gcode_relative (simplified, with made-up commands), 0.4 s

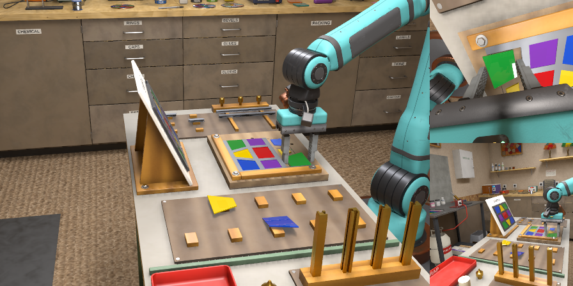R 490 42 15, 0 0 -100, 96 -28 0, 56. Camera 1216 969 571, -43 -80 -41, -89 46 1

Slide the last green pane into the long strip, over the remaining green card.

G91 G1 X-26.7 Y4.1 Z-2.5
